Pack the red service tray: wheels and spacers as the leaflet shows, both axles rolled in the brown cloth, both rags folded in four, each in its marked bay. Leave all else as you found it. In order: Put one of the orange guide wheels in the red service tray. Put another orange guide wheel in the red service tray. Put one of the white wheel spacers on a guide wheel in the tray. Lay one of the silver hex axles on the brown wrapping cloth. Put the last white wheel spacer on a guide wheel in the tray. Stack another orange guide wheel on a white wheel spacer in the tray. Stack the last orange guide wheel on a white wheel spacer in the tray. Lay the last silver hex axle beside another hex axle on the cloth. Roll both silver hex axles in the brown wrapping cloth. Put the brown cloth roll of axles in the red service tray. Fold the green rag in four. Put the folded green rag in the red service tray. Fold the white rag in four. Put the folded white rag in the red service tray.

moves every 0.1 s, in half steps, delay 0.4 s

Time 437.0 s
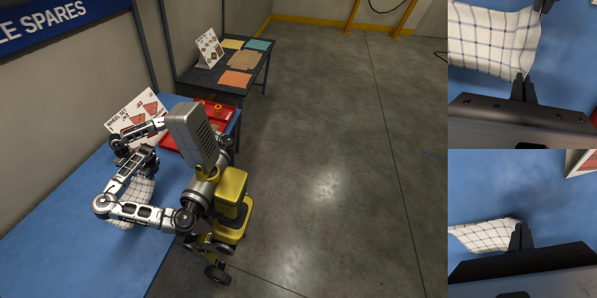C547 R374732420510599490538506592002e434673457 L402732409484599498538508592003e388679341

hold
hold
hold
hold
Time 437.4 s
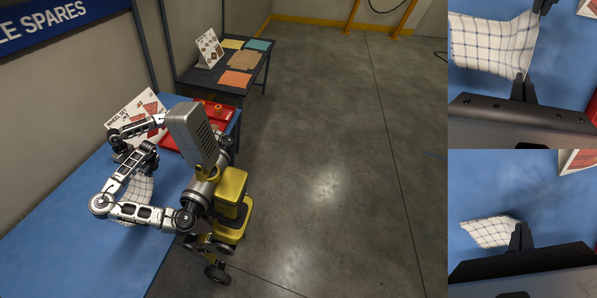C547 R375724420507599491539505592002e435668457 L402724407479598501539508592003e390675339

L501502502
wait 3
R502484503498504504500 L503482500498504501500
R506468508496508505500 L504464502498510504500
R511452514496510508500 L508450504498512507500
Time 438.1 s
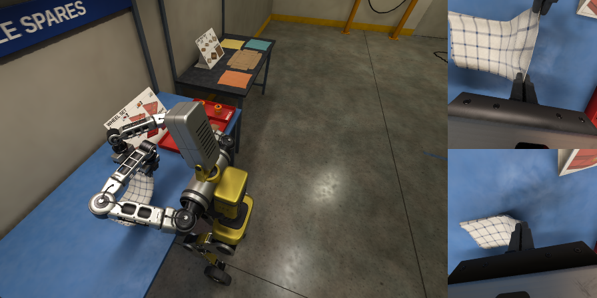C547 R375724420507599491539505592002e435669457 L403725408479598500539508592003e390675340

R512444519496514508500 L508444504498514507500
R513440520496516508500 L506440505496516508500e524446502
R515440519498516507500 L506440505496516508500e528440501
R515440519498516507500 L508440504498516507500e526450500
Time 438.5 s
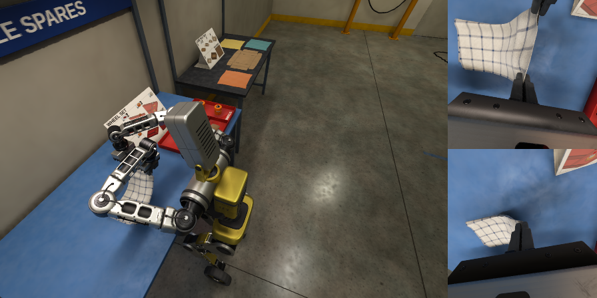C547 R376720421504599489543508590002e437666459 L403720408477597501543510590003e390673340

R512440519496516508500 L506440505498516507500e529450498
R512440519496516508500 L506440505498516507500e529454498
R516440521496516508500 L508440507498516507500e530458500
R518444524498516507500 L509444508498516507500e532458498
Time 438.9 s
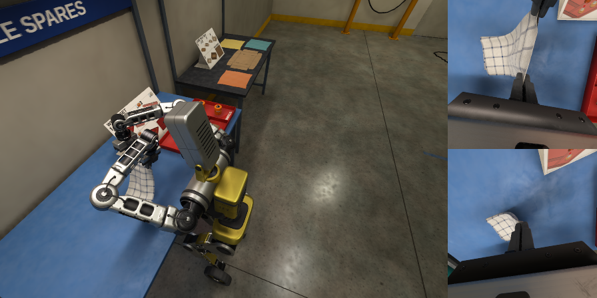C547 R378708425498599487551512585002e444659465 L404708409472596501551514585003e395663341

R522450529499518508500 L510448513499516508500e528466504
R524456534497520510500 L513456517500520507500e520478510
R529464541496522508500 L518462524499522506500
R533468546498522507500e554480531 L518466527500522507500
